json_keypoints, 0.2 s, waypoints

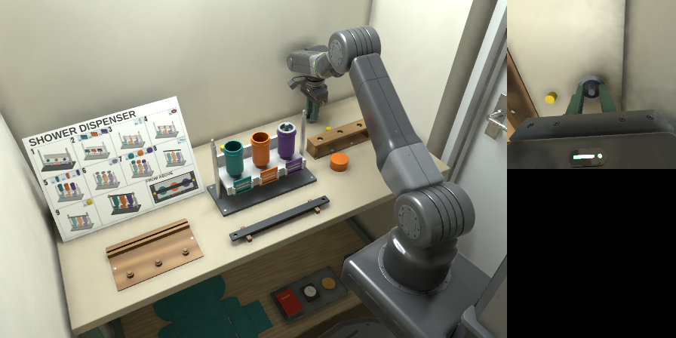R 727 -231 32, 0 0 -100, 99 -13 0, 27. Base. Camera -230 614 907, 63 -39 -67, -54 -84 -3
{"arm": {"points": [726.3, -231.2, 152.0, 703.5, -227.8, 32.0, 749.8, -233.9, 32.1]}, "base": [0.0, 0.0, 0.000]}

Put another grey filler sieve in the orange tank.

{"arm": {"points": [726.1, -231.2, 152.0, 716.7, -229.6, 31.9, 736.6, -232.2, 32.0]}, "base": [-0.1, -0.2, 0.000]}
